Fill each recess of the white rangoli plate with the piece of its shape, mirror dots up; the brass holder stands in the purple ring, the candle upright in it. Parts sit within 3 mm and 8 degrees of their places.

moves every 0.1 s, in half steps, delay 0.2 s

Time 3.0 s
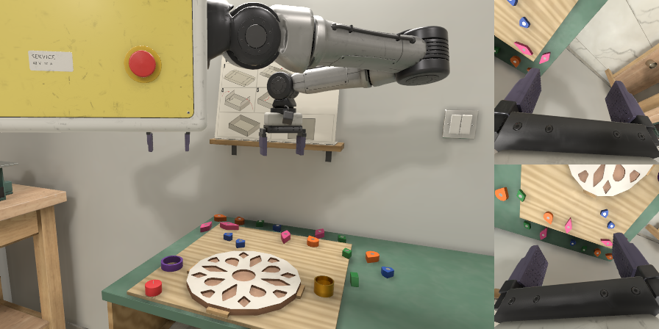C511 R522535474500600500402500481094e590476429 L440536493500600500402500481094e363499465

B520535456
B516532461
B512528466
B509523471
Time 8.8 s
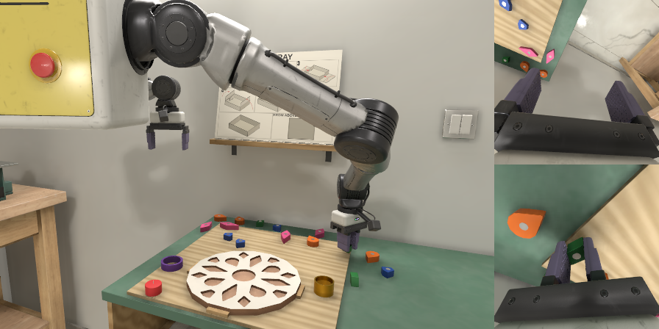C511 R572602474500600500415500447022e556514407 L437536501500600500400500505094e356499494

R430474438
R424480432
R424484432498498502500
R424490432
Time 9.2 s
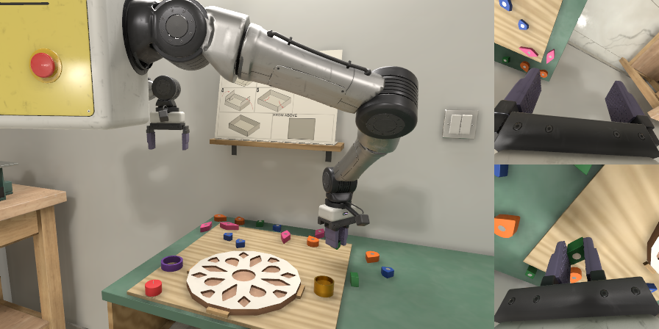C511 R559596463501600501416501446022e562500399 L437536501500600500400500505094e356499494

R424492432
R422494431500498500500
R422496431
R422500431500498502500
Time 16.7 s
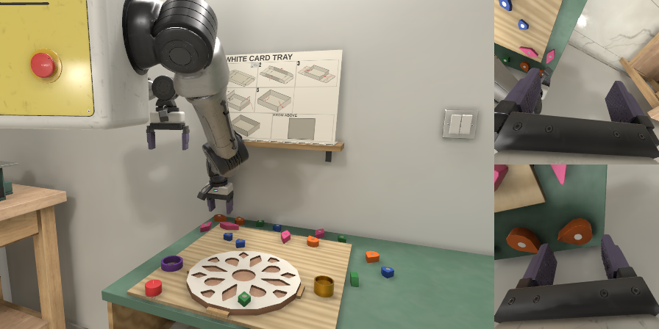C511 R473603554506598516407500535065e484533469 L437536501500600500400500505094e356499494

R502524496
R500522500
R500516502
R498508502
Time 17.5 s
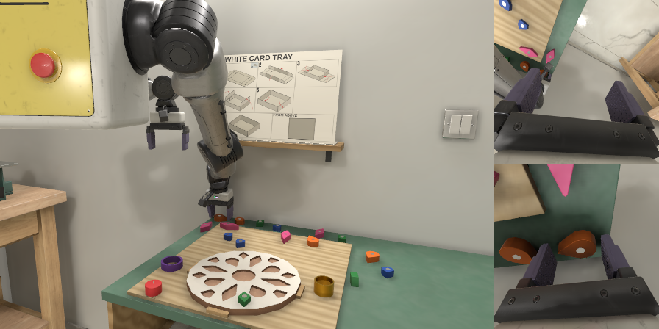C511 R473609553506598516406501533065e480532471 L437536501500600500400500505094e356499494

R500500500500500500460
hold
R500500500500500500460
R500500500500500500460
R500500500500500500490
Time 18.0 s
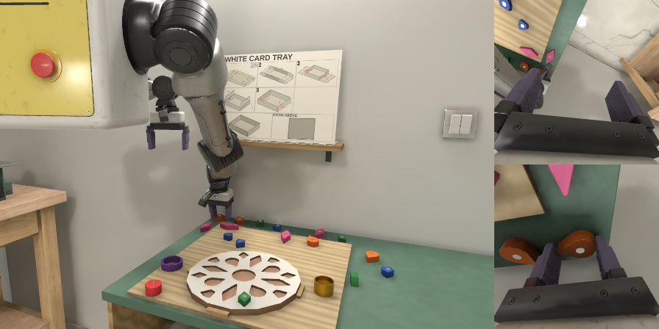C511 R473609553506598516406501533052e480532471 L437536501500600500400500505094e356499494

R500500500500500500490
R500496500500500500490
R500480500
R502462496
R506456475500506502500e559530463
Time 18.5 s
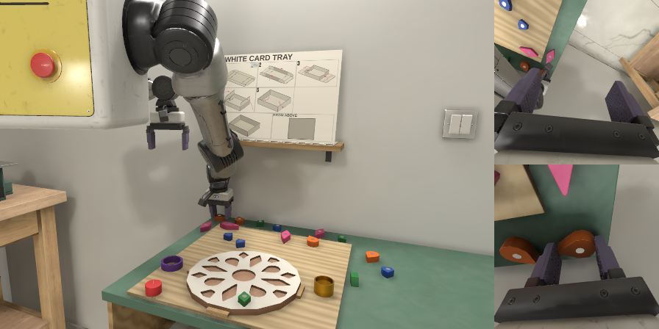C511 R473608553506598516406501533050e481532471 L437536501500600500400500505094e356499494

R510458449500514502500
R517466420500520500500
R518472406498524500500
R519478400498524500500
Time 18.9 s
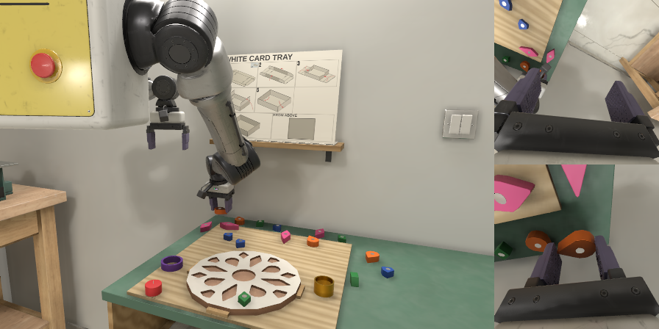C511 R474599546507598517408500539050e492538463 L437536501500600500400500505094e356499494

R521482400498524500500
R523488398498524500500
R521492396500524500500
R521494396500524500500
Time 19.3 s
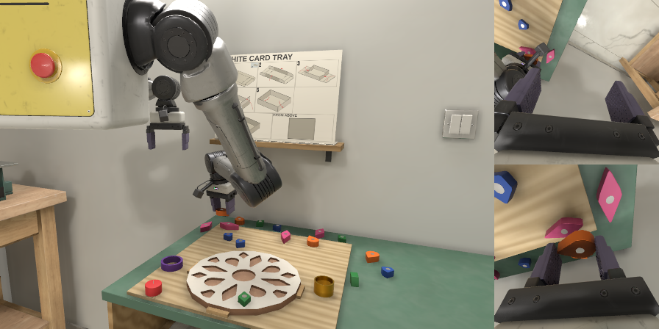C511 R479594525510598515416500555050e505548445 L437536501500600500400500505094e356499494

R521496398498524500500e539514416
R521500398498526500500e537510416
R521502398498526500500
R521504396500524500500
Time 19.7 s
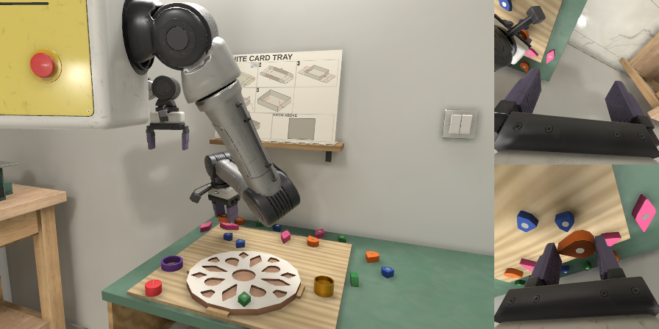C511 R483592503512598513427500569050e513552426 L437536501500600500400500505094e356499494

R521506396500524500500
R521510398498524500500
R519512400498524500500
R518514406500522500500
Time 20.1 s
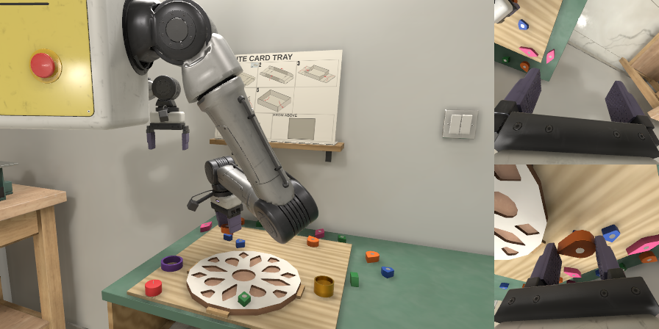C511 R487593481514598511441500581050e519554407 L437536501500600500400500505094e356499494

R516518412500520500500e517482418
R516520428500518500500
R511522447500514500500
R506522471
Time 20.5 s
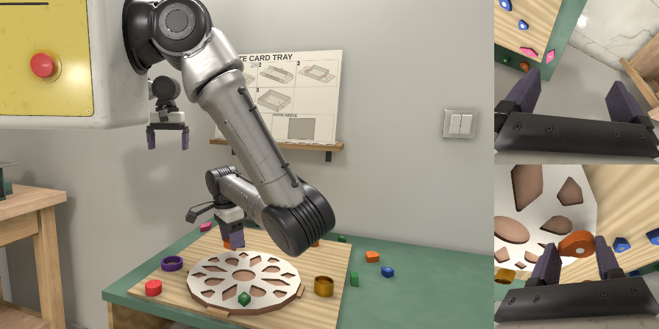C511 R491596461515598508455500589050e522551387 L437536501500600500400500505094e356499494

R501520490
hold
R500504500500502500500
hold
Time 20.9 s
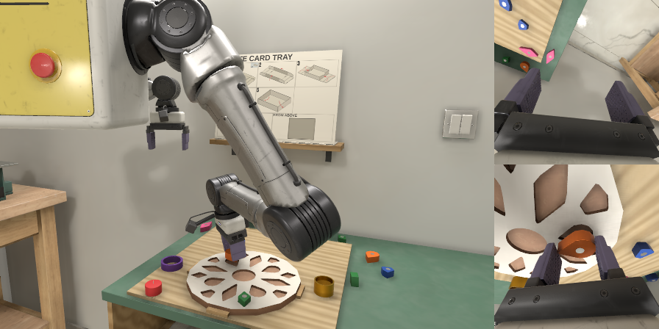C511 R492601455516598507459500591050e523550380 L437536501500600500400500505094e356499494

hold
hold
R500504500500498500500
R500508498
R500508498
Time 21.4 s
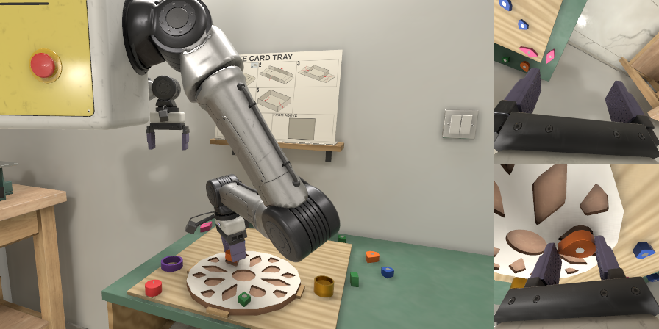C511 R492601455516598507460500591050e522550380 L437536501500600500400500505094e356499494

R500508500
R500508500
R500508500
R500508500
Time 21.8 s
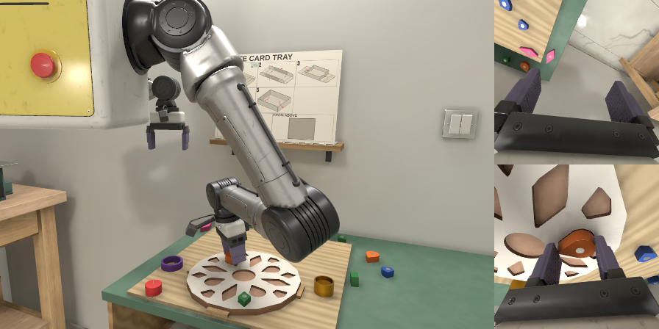C511 R492603455516598507459500591050e522550380 L437536501500600500400500505094e356499494

R500506500
R500504500
hold
hold
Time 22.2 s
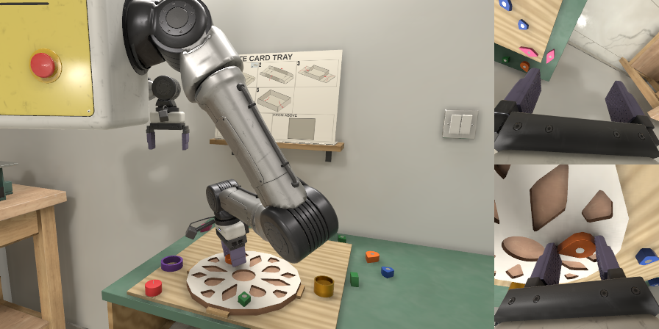C511 R492604455516598507459500591050e522550379 L437536501500600500400500505094e356499494

R500500500500500500510
R500500500500500500506
hold
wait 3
R500490500
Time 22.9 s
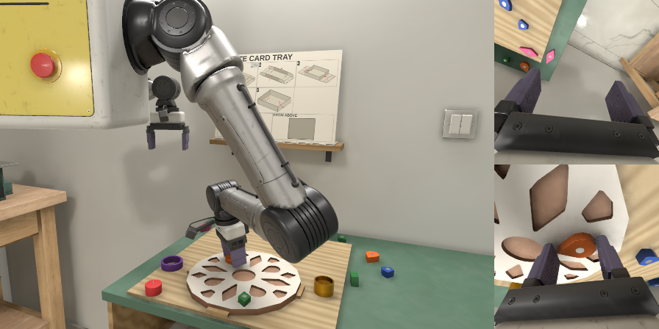C511 R492604455516598507459500591056e522550379 L437536501500600500400500505094e356499494

R500472500
R501460516500496500500
R500460544500488500500
R499466576500480500495e509506576
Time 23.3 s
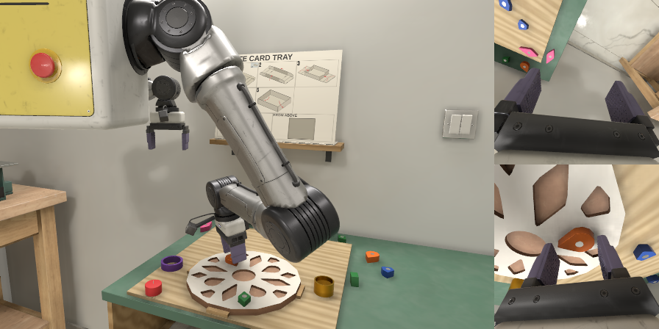C511 R492601455516598507458500591056e522550379 L437536501500600500400500505094e356499494

R499472598500476500500e506506596
R500480610500474500500
R498486613500472500500
R498490613500472500500
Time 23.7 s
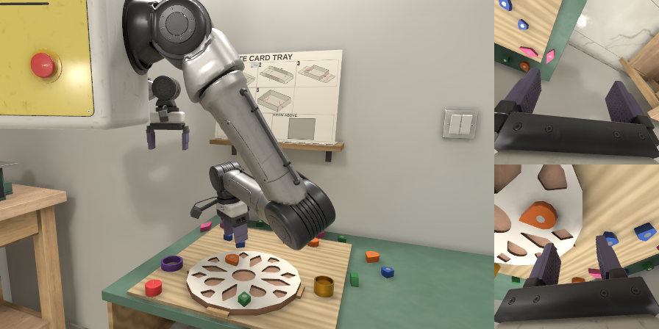C511 R492594473515598510445500584051e524551393 L437536501500600500400500505094e356499494

R500494614500472500500
R500498614500474500500
R498502613500474500500
R498506611502472500500
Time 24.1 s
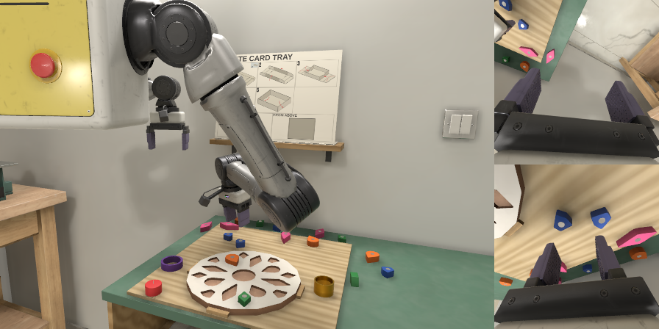C511 R492592497512599512429500571051e521551415 L437536501500600500400500505094e356499494

R498510613502472500500
R498516611500474500500
R498522609500474502500
R499526598502476502500
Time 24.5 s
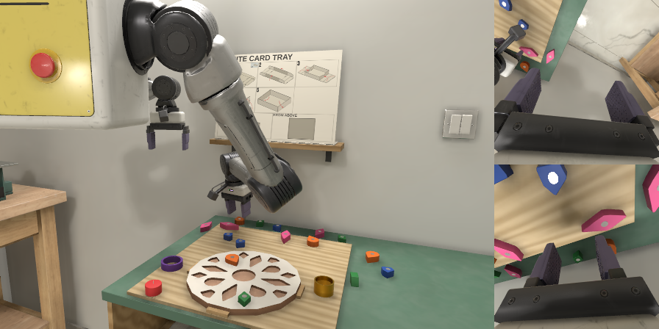C511 R492594521510599514416501555051e515548435 L437536501500600500400500505094e356499494

R499530580502478500500
R499530558502484500500
R500528540502488500500
R500522522500492498500
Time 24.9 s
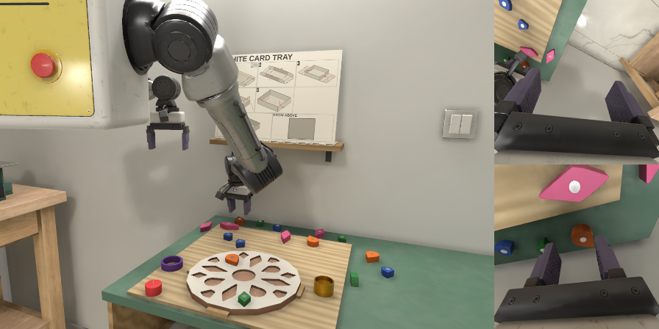C511 R492600541507599515408500540051e506541453 L437536501500600500400500505094e356499494

hold
hold
hold
hold
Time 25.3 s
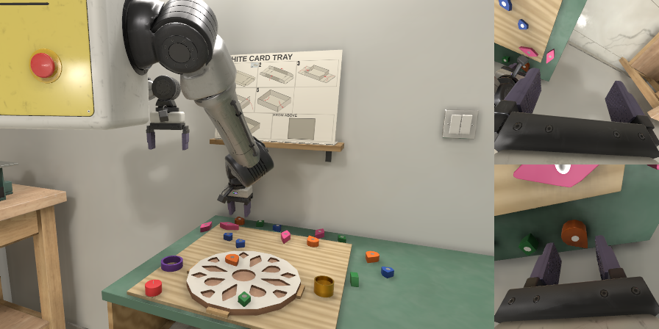C511 R492603545507599516406501535051e500538459 L437536501500600500400500505094e356499494

R502512500
R504524498
R502526498
R500522498
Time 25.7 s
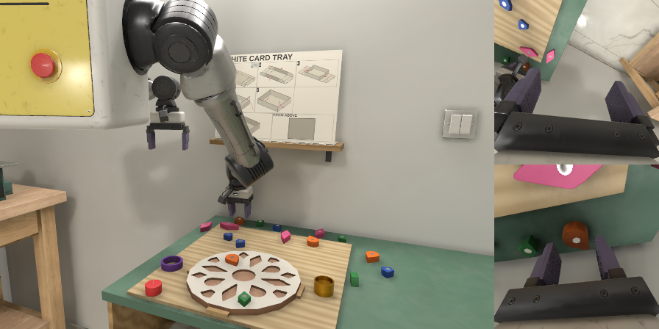C511 R492604545507599516407501536051e500539459 L437536501500600500400500505094e356499494

R498514500
R500508500
R500504500
hold
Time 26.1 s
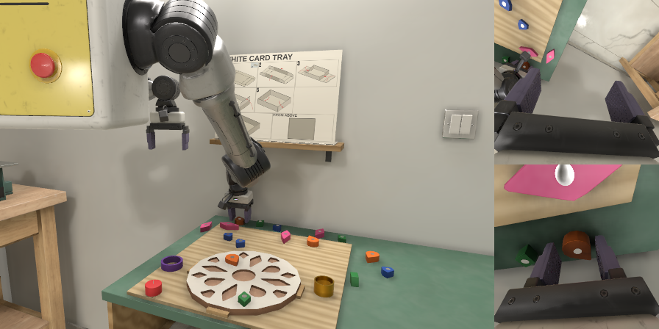C511 R492609545507599516407501536051e498539460 L437536501500600500400500505094e356499494

hold
R500500500500500500460
R500500500500500500460
R500500500500500500460
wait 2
R500500500500500500460
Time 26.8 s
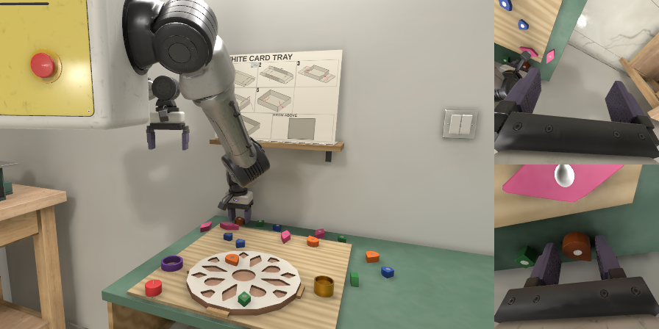C511 R492609545507599516407501536051e498539460 L437536501500600500400500505094e356499494

R500500500500500500463
hold
R500488500
R500468500
